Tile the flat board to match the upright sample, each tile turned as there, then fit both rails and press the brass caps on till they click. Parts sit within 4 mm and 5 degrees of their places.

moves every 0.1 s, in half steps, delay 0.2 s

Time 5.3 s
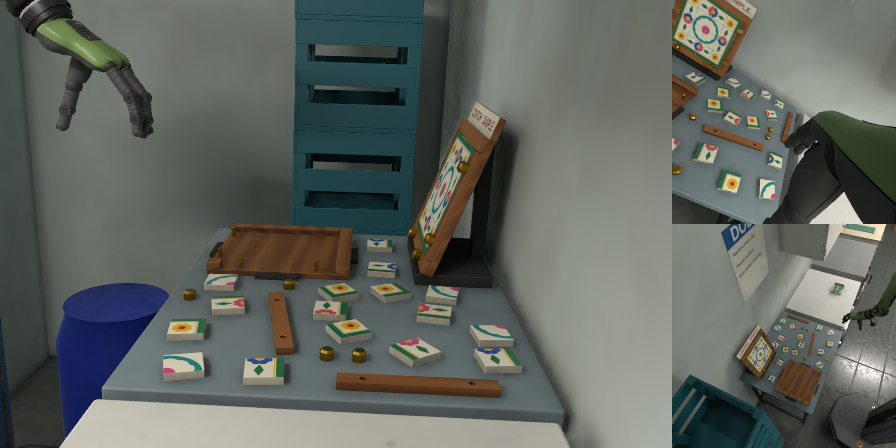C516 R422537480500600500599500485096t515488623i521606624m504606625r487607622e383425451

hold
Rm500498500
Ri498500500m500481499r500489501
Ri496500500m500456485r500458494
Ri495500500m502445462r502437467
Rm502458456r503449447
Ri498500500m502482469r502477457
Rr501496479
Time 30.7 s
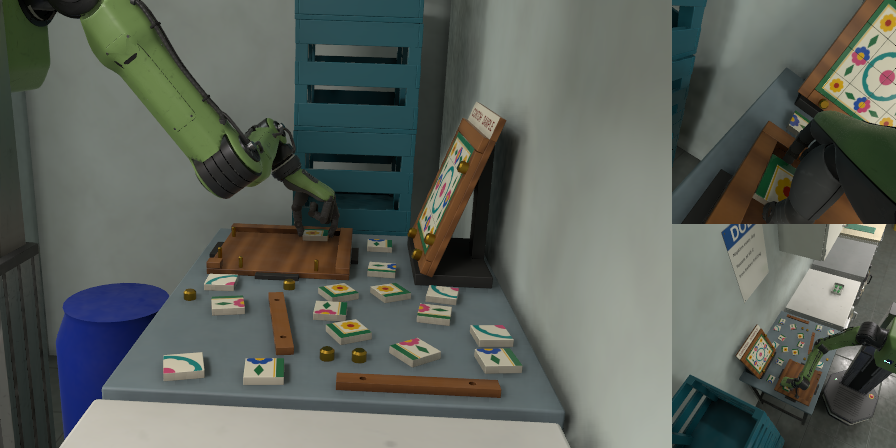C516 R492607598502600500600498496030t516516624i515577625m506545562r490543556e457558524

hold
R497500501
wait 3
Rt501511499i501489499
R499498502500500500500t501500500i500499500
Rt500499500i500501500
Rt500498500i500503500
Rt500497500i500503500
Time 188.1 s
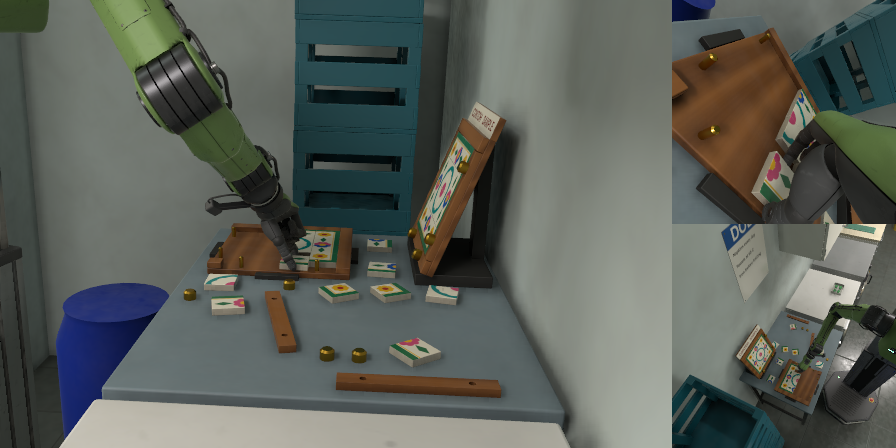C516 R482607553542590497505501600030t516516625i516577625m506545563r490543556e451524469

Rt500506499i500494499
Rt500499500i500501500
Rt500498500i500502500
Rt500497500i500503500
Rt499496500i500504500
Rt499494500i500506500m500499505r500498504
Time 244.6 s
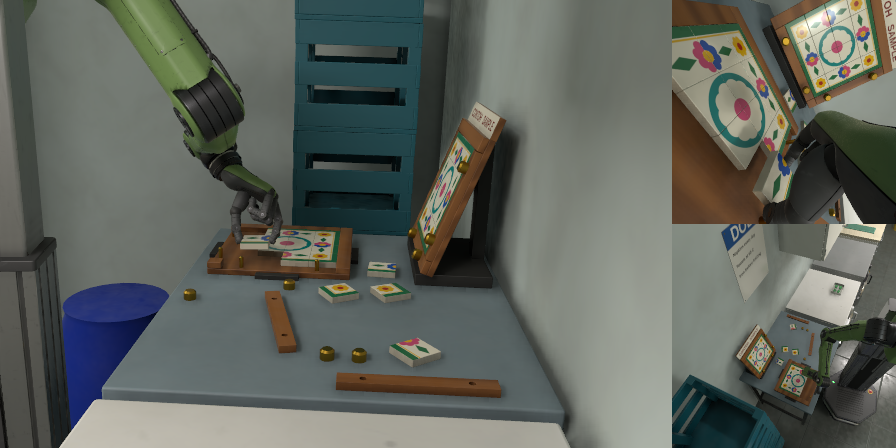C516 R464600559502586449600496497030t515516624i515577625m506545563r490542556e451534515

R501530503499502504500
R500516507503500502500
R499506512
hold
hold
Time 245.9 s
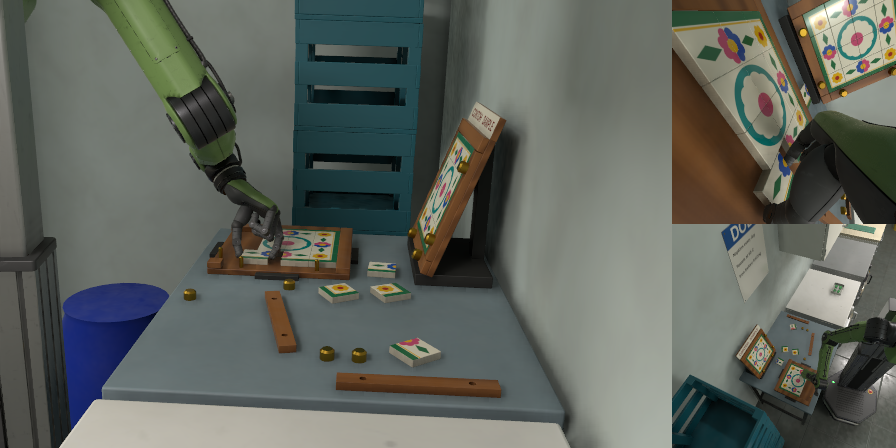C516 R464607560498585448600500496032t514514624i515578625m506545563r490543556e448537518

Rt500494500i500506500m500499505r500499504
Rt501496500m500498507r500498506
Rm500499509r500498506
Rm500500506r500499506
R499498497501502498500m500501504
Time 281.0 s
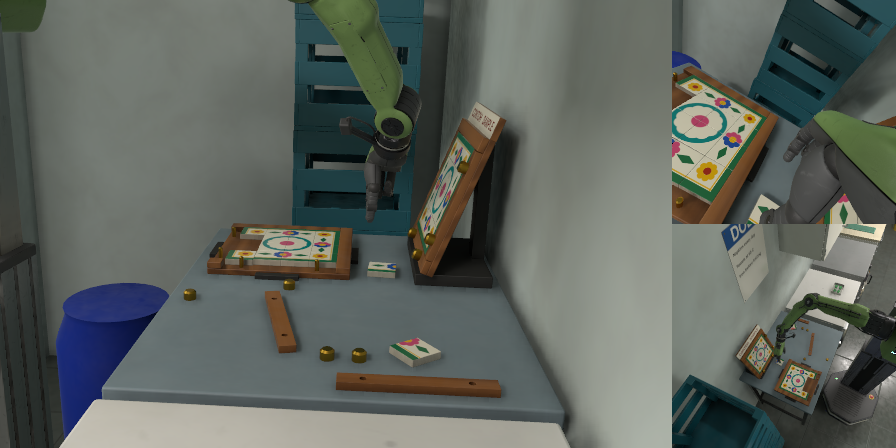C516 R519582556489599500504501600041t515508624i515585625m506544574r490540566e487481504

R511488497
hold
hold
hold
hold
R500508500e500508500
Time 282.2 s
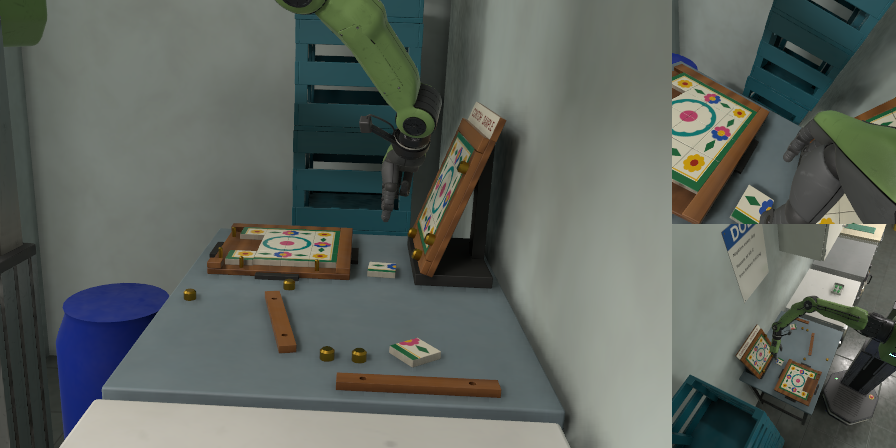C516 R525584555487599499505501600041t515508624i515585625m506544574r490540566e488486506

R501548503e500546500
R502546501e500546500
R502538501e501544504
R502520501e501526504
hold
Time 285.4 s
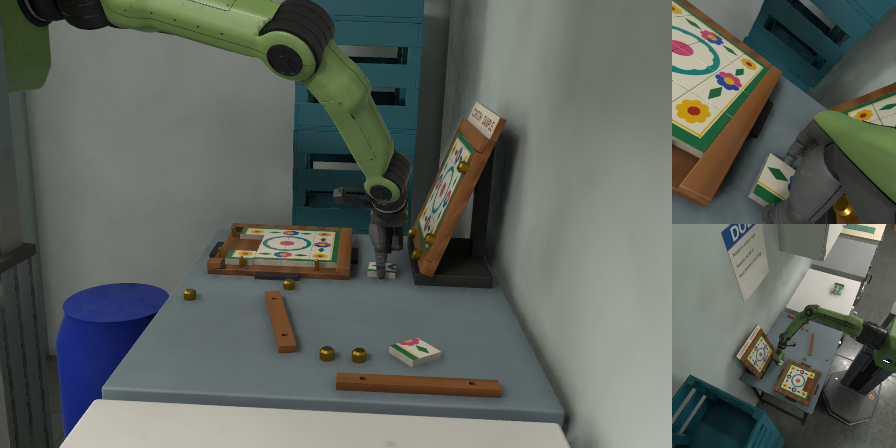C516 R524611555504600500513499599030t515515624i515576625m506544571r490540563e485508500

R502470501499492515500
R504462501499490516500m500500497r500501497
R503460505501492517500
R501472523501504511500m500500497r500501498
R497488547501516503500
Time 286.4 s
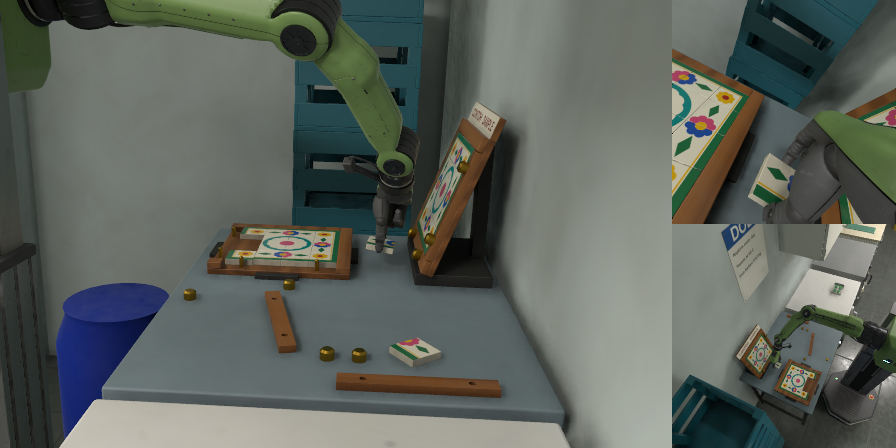C516 R524601568492600502521499598030t515515625i516576625m506544563r490542556e488501509

R465496547508538490500
R460496533508538490500
R456496519508538490500
R451496507507538492500
R449496494507538492500
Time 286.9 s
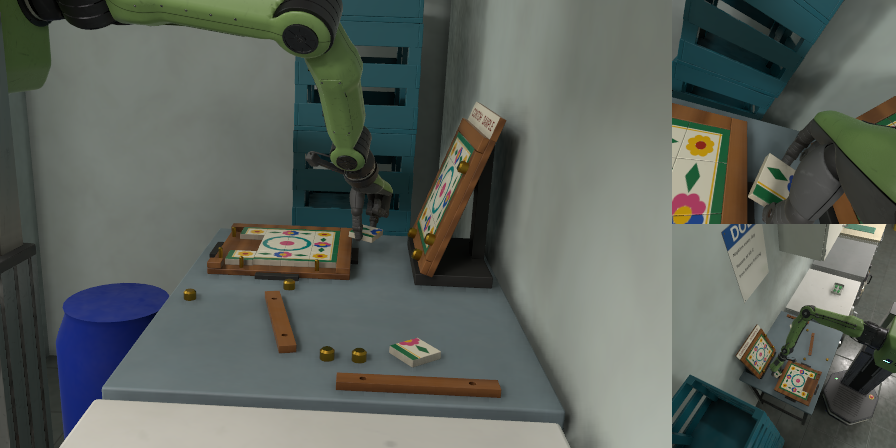C516 R516600583502600509552491585030t515515625i516576625m506545563r490542556e489501510

R448496485508538494500
R446496478508540496500e480552458
R446498472505540497500
R448498468503540499500
R449498464502538501500
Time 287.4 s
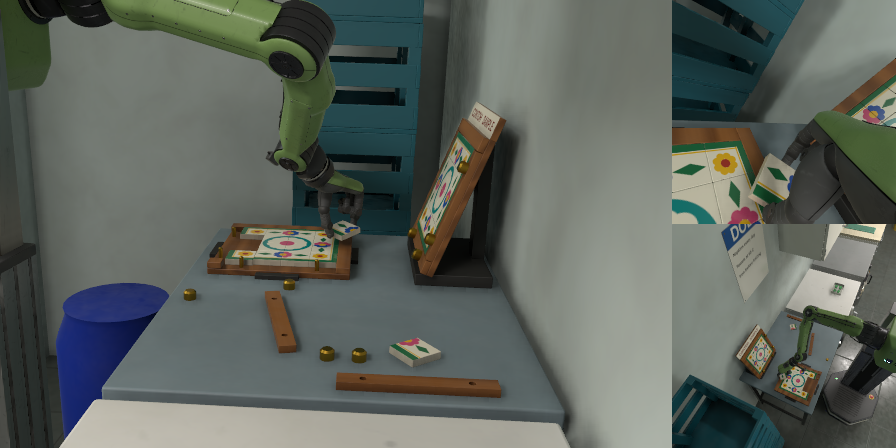C516 R504599581512598513577483562030t515515625i516576625m506545563r490542556e485510502

R449498462501538503500
R452500461501540504500
R451500463500540506500
R453502465500538506500
R454502468497538508500
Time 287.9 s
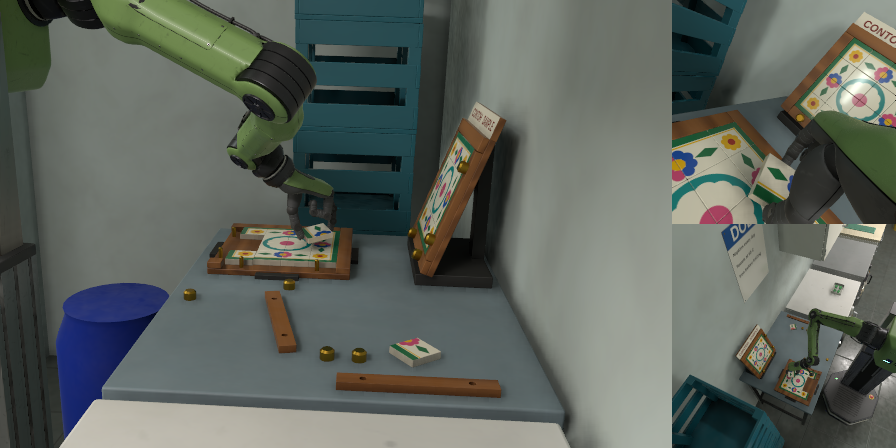C516 R491599572515598510594483531030t515515625i516576625m506545563r490542556e478524494

R454504468497538508500
R453504470497538509500
R453504470497538509500
R454504472495538509500t503524495r499501500
R460504476495534509500
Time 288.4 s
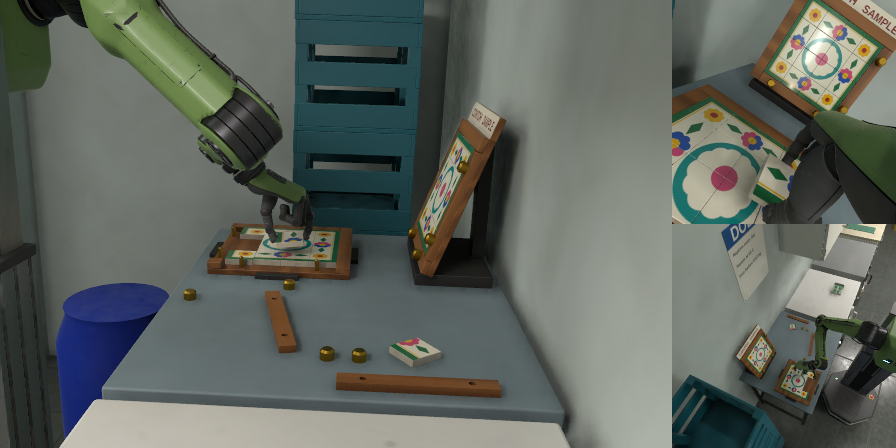C516 R479599563510599505599490498030t515515625i516576625m506545563r490542556e466541490

R466502482496528507500
R479500489496518505500
hold
hold
hold
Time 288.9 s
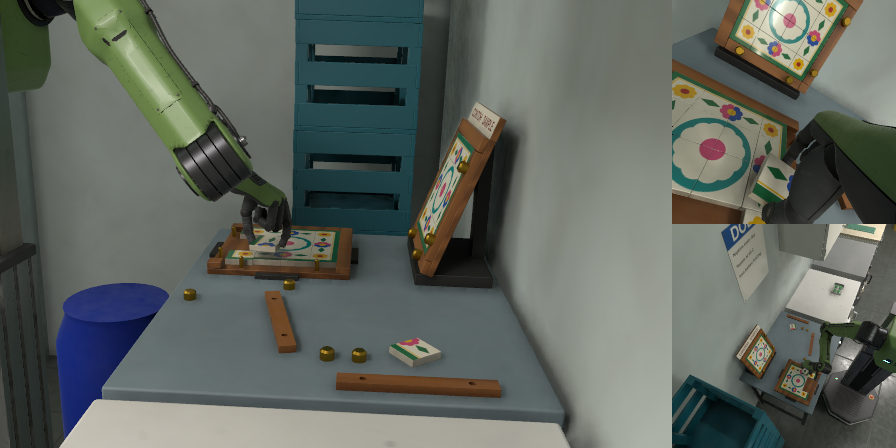C516 R470600558505600499596495472030t516515625i516576626m506545563r489543556e457552492

hold
hold
B500500505
R500500500 B500500518
R499500502 B500500537
B500500553
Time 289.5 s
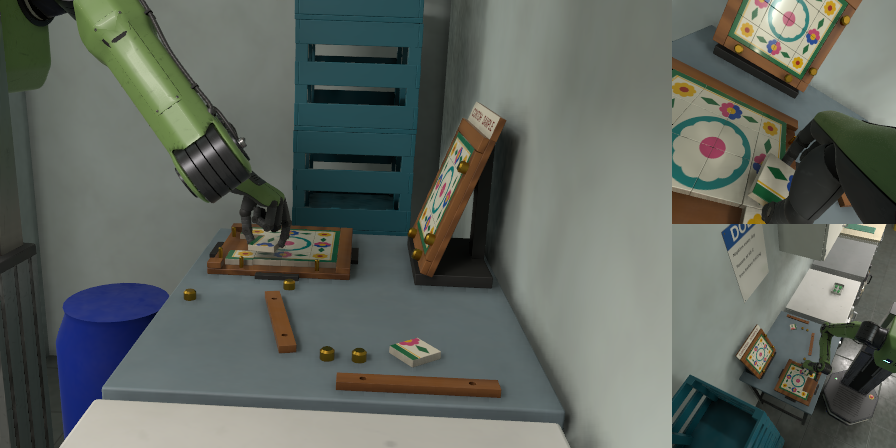C516 R469600558504600499596496472030t516515625i516576626m506545563r489543556e456552493

B500500562
B500500563
B500500557
B500500543
B500500524
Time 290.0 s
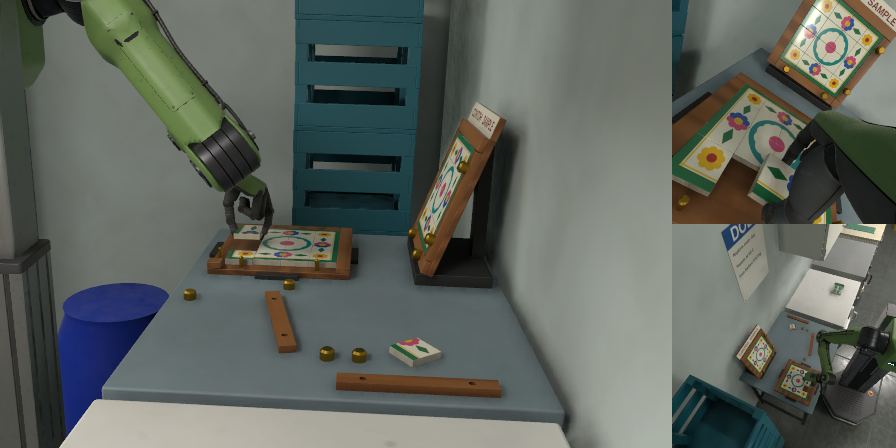C516 R458600579504600500599496491030t516515625i516576626m506545563r489543556e458552510

hold
hold
R500502500 B500500500
R498516499496500502500
R497532501491502503500t501523496
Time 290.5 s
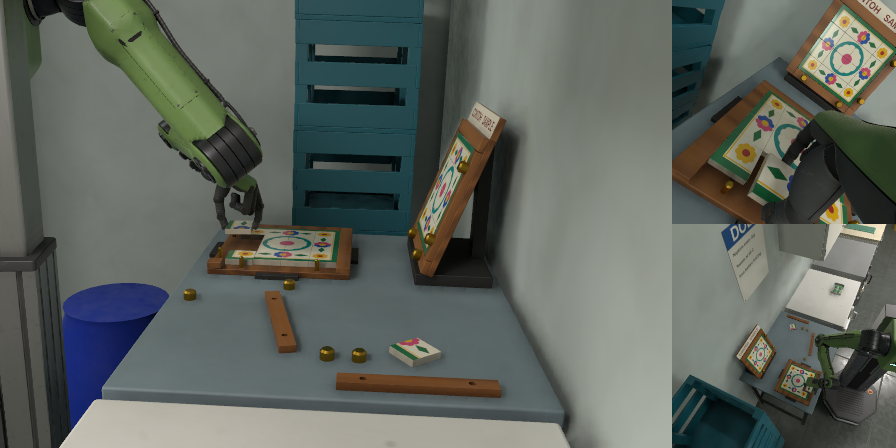C516 R453600584504600500600496497030t516515625i516576626m506545563r489543556e458552518

R498534499492502504500
R499528502497500505500
R501516506
R499506512
hold
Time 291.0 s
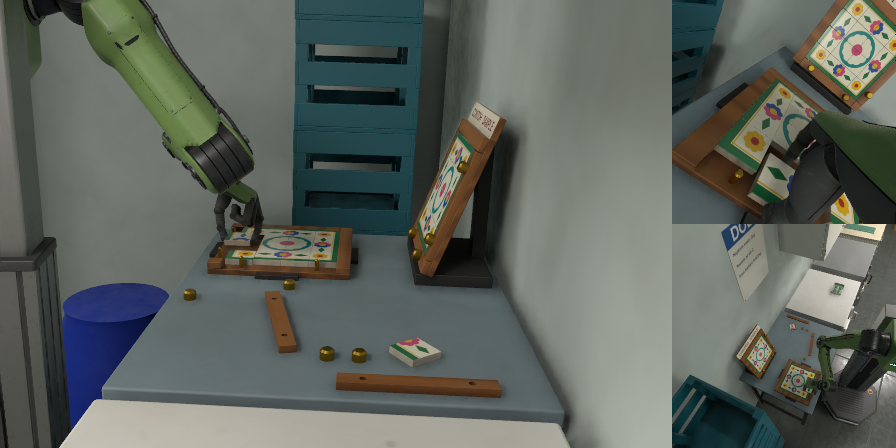C516 R453607584501600495600499497030t516515625i516576626m506545563r489543556e454555518

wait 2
Rt501512498i501488498
Rt499500500i500499500
Rt500498500i500501500
Rt500497500i500503500
Rt500497500i500503500
Rt500494500i500507500m500499503r500499502
R500500500t500496500m500499506r500499505
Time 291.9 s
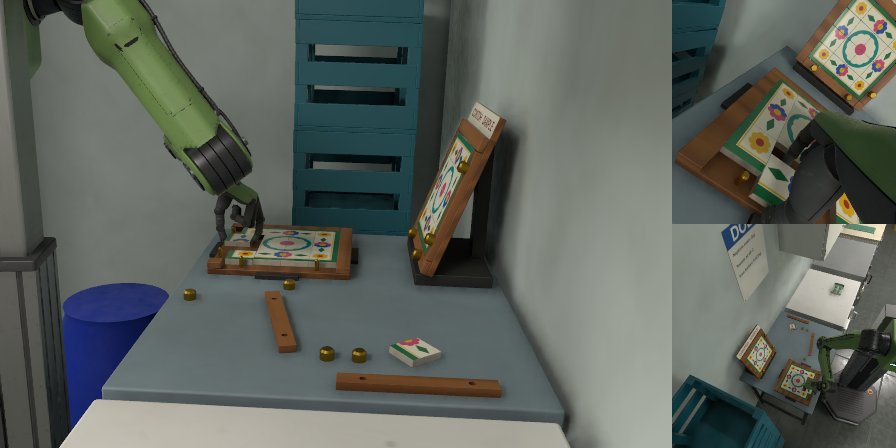C516 R453607586501600496600499497035t515512625i515579626m506545563r489543556e454556519

hold
Rm500500506r501499505
Rm500500506r501499505
R498496499
R497488498r500499503
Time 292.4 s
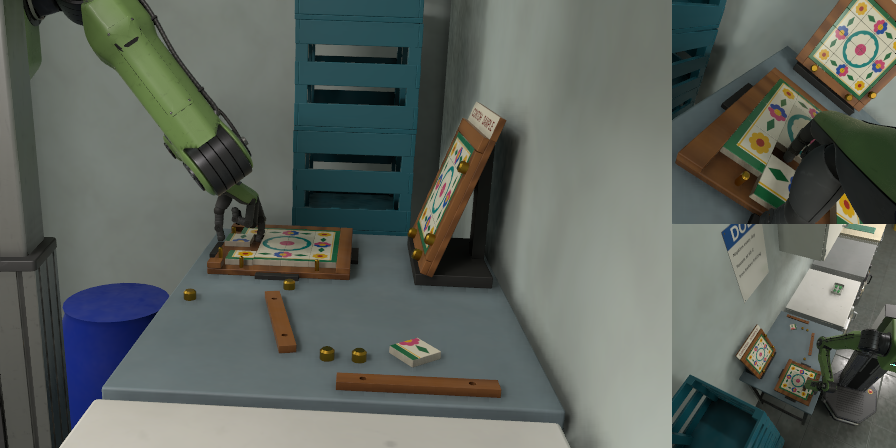C516 R453607586501600496600499497042t515508625i515585626m506544570r490542562e454556519

R495480497m500500501
R491478496501498498500r500499501
R473482497504496505500
R448486495507494512500
R433490492508494517500
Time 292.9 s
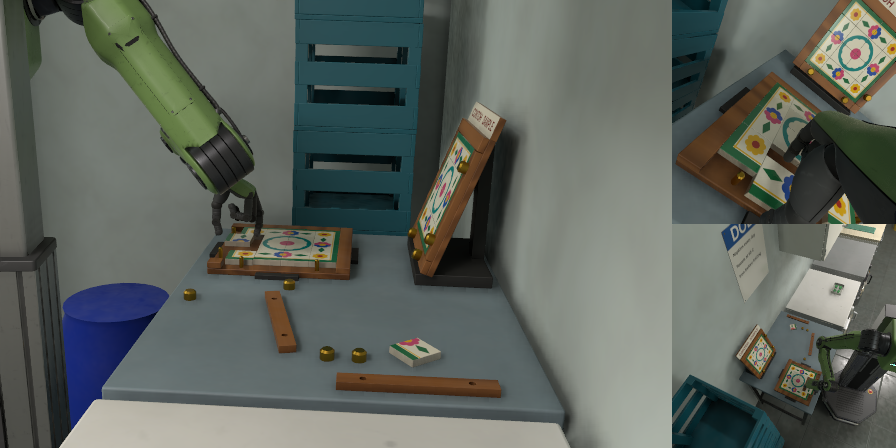C516 R452604585501600496600499498042t515508625i515585626m506543574r490540566e454555519

R432494491507494519500
R442502493503496517500
R459510497499498512500
R477514502497500508500
R489516502497502505500
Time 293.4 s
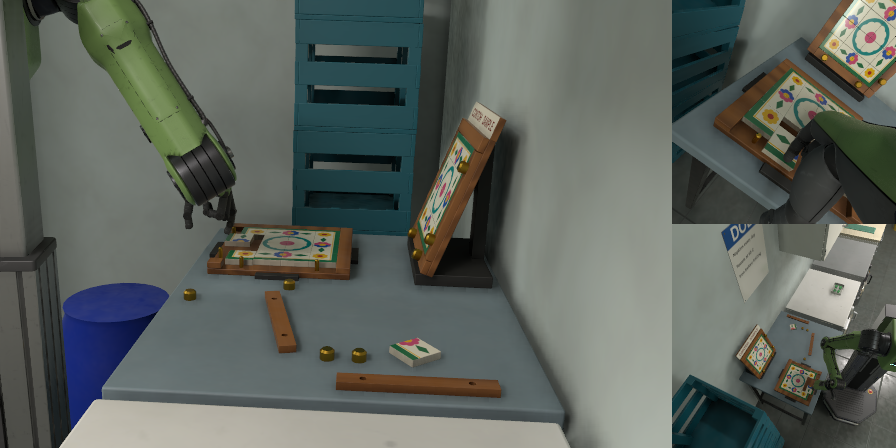C516 R436602584487599501599513502042t515508625i515585626m506543574r490540566e448559515

R501514503497504501500
R512510501497504498500
R521506502496504495500
R523502501497502493500
R526502501497502493500
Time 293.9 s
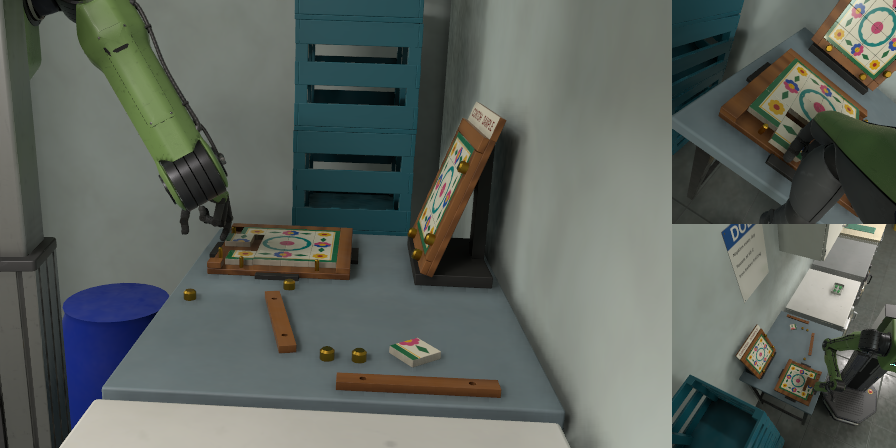C516 R436605584486599498599514500042t515508625i515585626m506543574r490540566e444562516

R523502498497502493500
R517500499
R512500501499500497500
hold
hold
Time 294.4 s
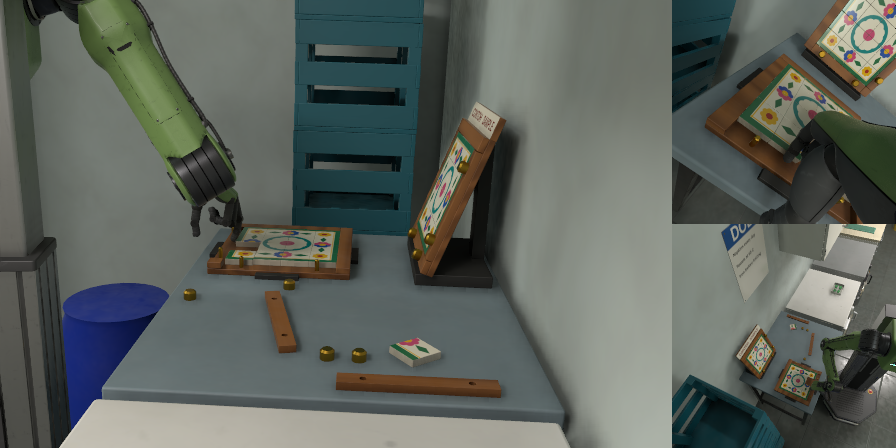C516 R441606584491600497600509498041t515508625i515583626m506543574r490540566e447560517

R498498499i500504500
R489492498503498502500i500505500
R485486497505496503500i500506500
R488480497506494502500i500503500
R492476497507494500500i500499500
R498478499507494497500
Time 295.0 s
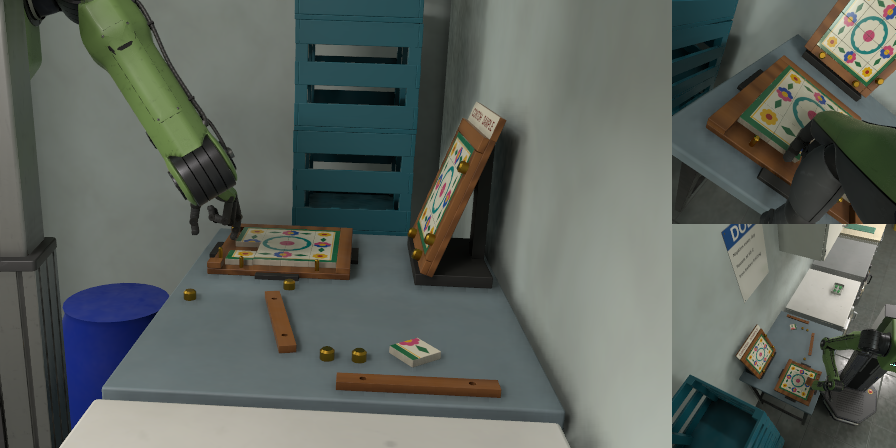C516 R440604584490599498600510500042t515508625i515586626m506543574r490540566e448559516

R501484498
hold
hold
R500500500
hold
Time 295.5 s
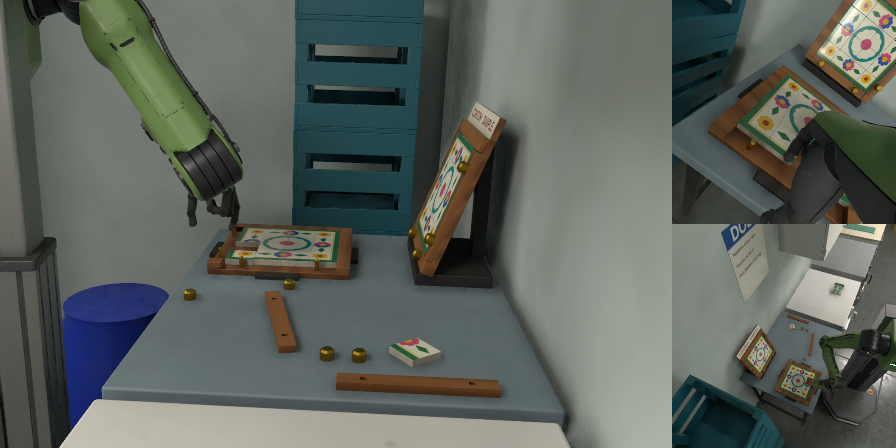C516 R439600583491600502600509504042t515508625i515586626m506543574r490540566e450557515

hold
R522500522499496494500
R545500544499492487500
R566498563495490482500
R576496570491492482500
R583488574486494481500
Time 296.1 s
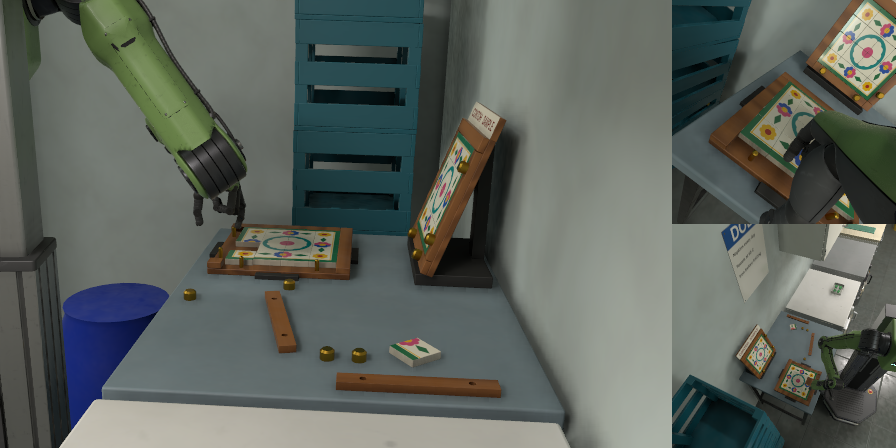C516 R444600587495600501600505506042t515508625i515586626m506543574r490540566e453556518

R587482572485494483500
R588474570482496483500
R589466564481498485500
R590458560482500488500
R591450555482500491500
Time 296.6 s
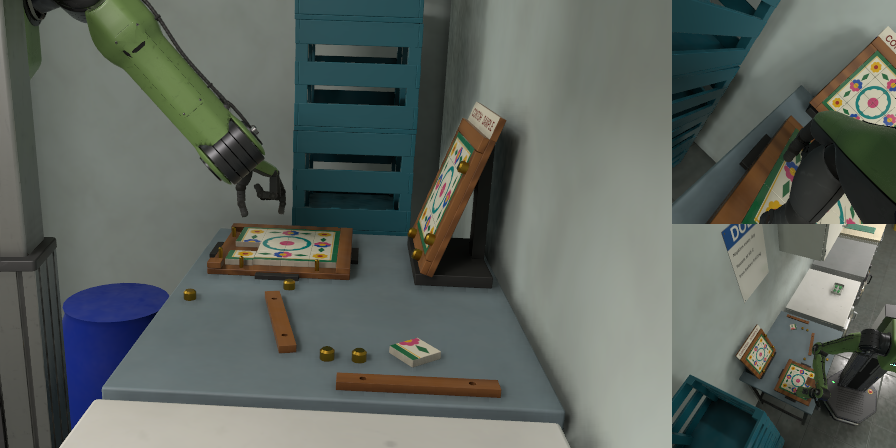C516 R465597605510599489599491512042t515508625i515586626m506543574r490540566e457554536

R589444550481500492500
R587438543482502495500
R585432535482502498500
R585426528481504499500
R583420519482504502500
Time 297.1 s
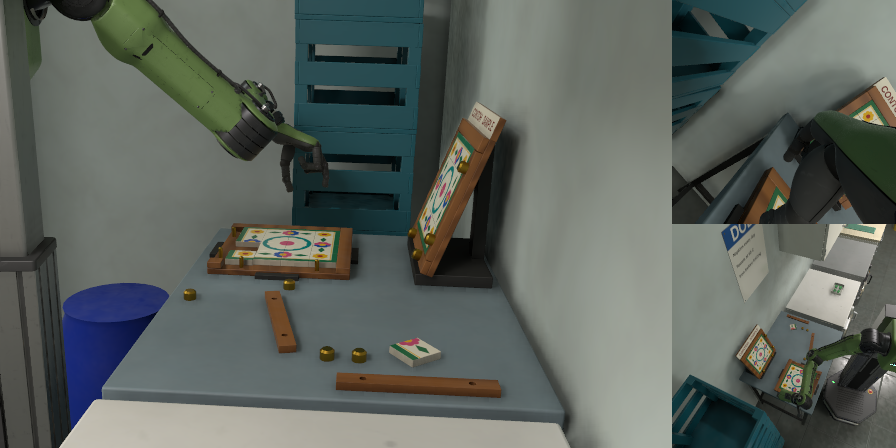C516 R488585619517594472598486514042t515508625i515586626m506543574r490540566e461547554

R582416511484504506500
R577414503486504507500
R574412494488504511500
R572412485489504512500
R572412478493502514500
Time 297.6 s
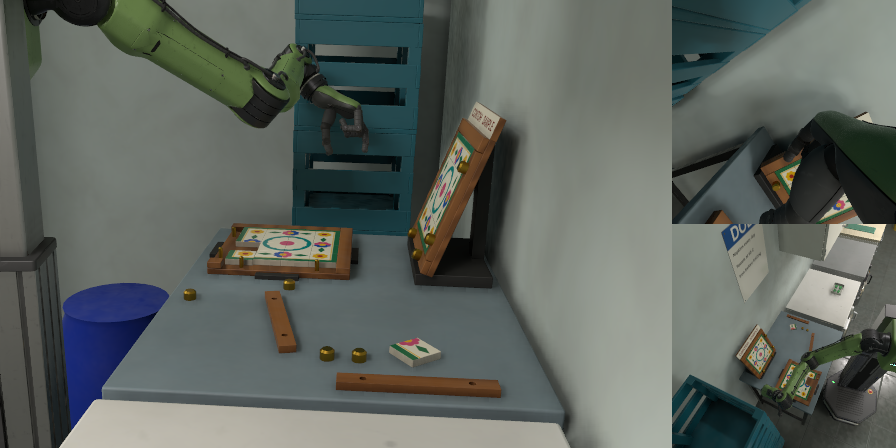C516 R509564623512590457599493512042t515508625i515586626m506543574r490540566e465534568

R570412470494502516500
R569414462498500518500
R567418453499500519500
R565422445502498518500
R565428435504496519500
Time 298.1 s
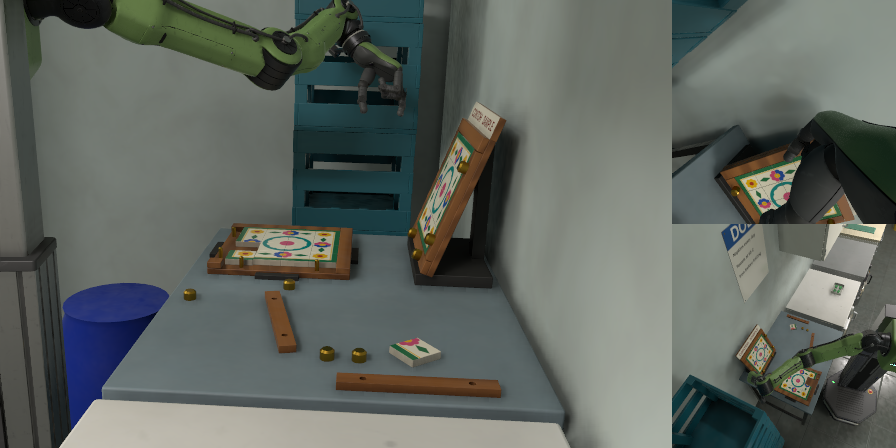C516 R527542616498587451599508509042t515508625i515586626m506543574r490540566e470516574

R562432428507496519500
R560438420509494518500
R555446414512494518500
R552454407513492516500
R548460402516492515500
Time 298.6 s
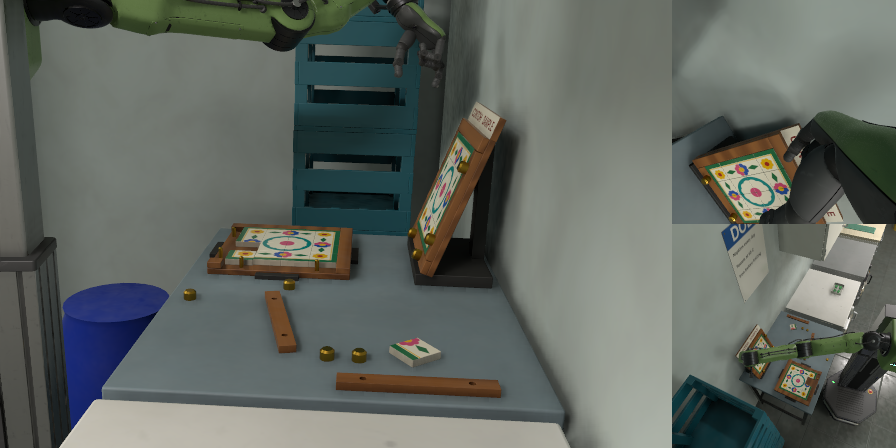C516 R542524599484588455596524513042t515508625i515586626m506543574r490540566e476499571

R544468395517492514500
R539478391518490512500
R535488389519490510500
R531496388521490509500
R526504385520490506500
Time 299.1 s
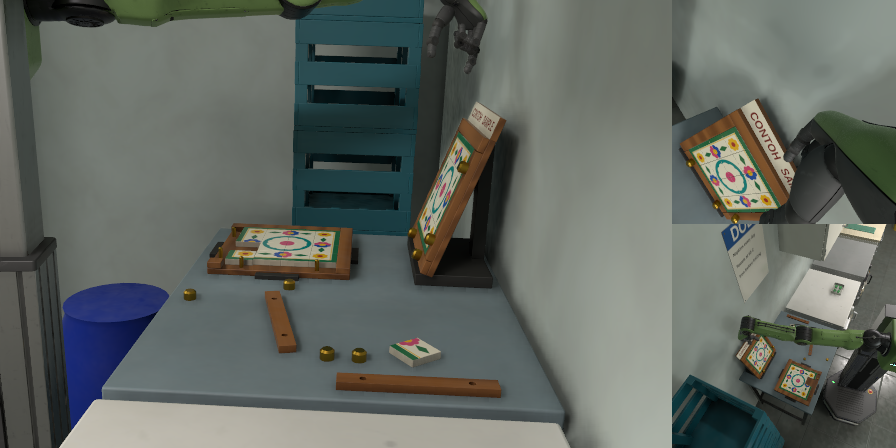C516 R554515574474590466591535524042t515508625i515586626m506543574r490540566e482486557

R520510386521490504500
R516518386521490502500
R510526387522490500500
R506534389520490499500
R501542393518490498500
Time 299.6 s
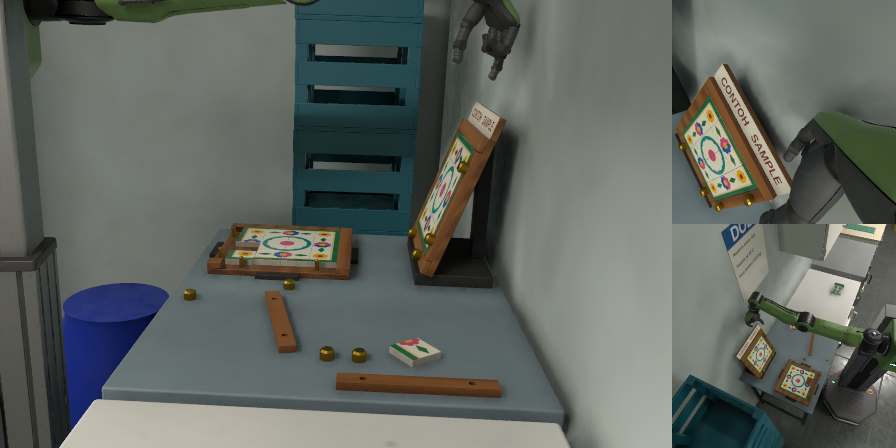C516 R560517546472594481586534539042t515508625i515586626m506543574r490540566e485484538

R496552397517492497500
R492560403517492497500
R487568407516492494500
R485572411514494493500
R482574416512496493500
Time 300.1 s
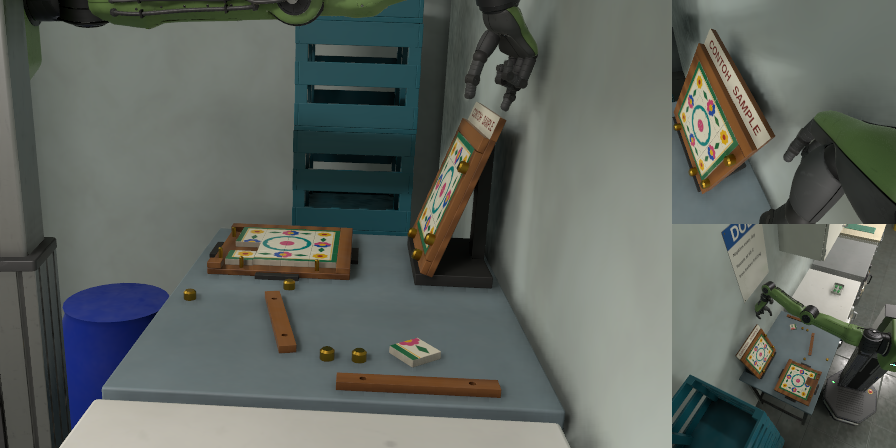C516 R560529519474597495583524551042t515508625i515586626m506543574r490540566e484491520

R477578420510496492500
R473580425508496491500
R469584427508496491500
R466586432507498490500
R464588435504498491500
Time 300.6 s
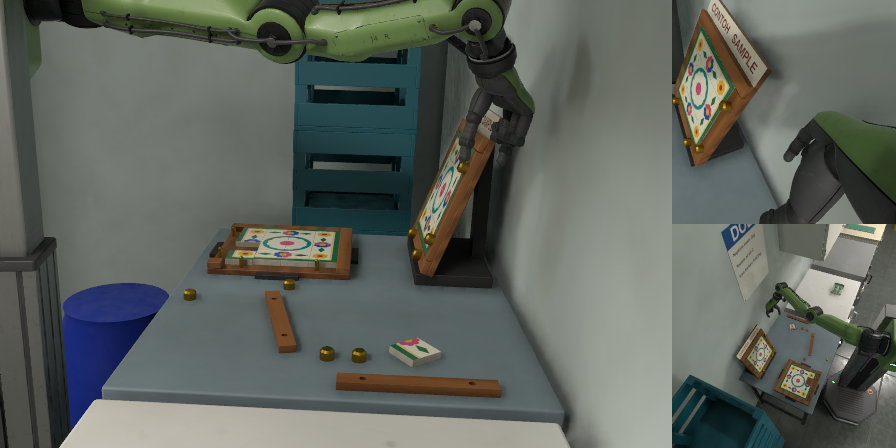C516 R555549498481598505581513557042t515508625i515586626m506543574r490540566e481504508

R462588441502500489500
R460590445501500488500
R457592450498500489500
R454592453497500491500
R451592458494502491500
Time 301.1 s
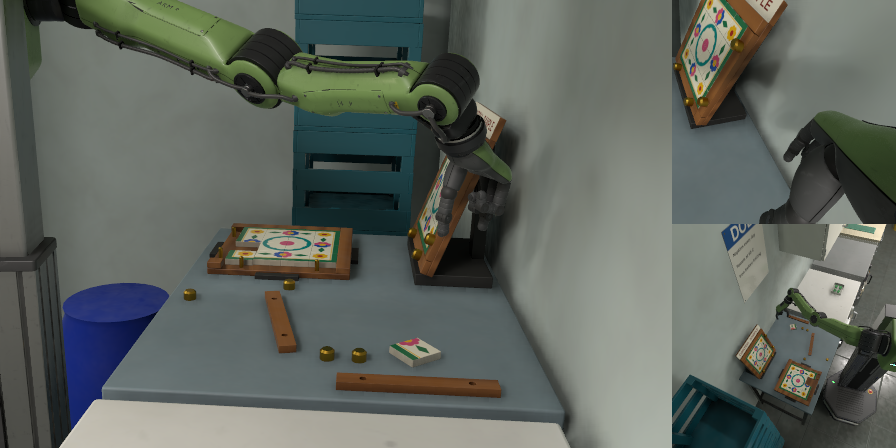C516 R546572483490599508581503558042t515508625i515586626m506543574r490540566e474520502

R449592461494502491500
R452584468493504493500
R458568477493502493500
R476540486
R490516493
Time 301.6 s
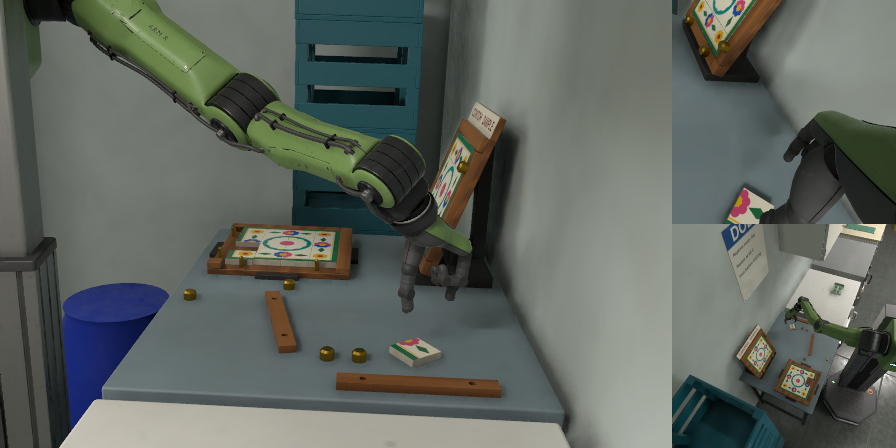C516 R534595472498600504582499557042t515508625i515586626m506543574r490540566e466535503

hold
R501500498500500500500
R501504498
R499524497496502499500
R498546496492502497500
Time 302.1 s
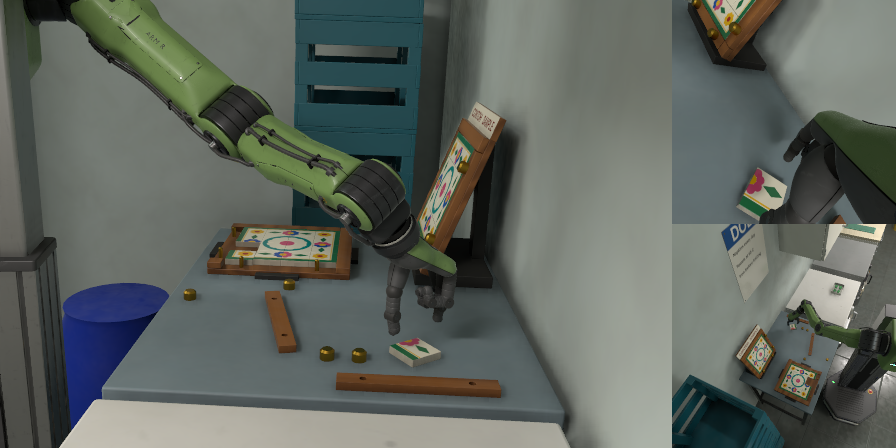C516 R531600470500600502583499556042t515508625i515586626m506543574r490540566e464539504

R498552499492502497500
R499540502494502498500
R500520500
R500506500
hold
